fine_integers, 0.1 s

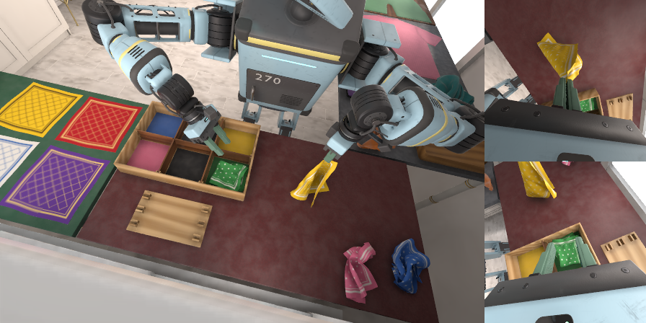R 407 -140 224, 13 65 -75, 98 -19 0, 40. L 385 183 263, 0 0 -100, 84 -54 0, 1. Base. Camera 785 -43 793, -51 -4 -86, -22 97 9
40731,-14042,22407,-19923,-16415,-7571,3957,38475,18266,26261,27569,15013,65,132,0,0,0

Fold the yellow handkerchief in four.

41134,-10657,22063,-19318,-15749,-8450,3958,39265,17879,29068,26530,16768,65,0,4,-1,0
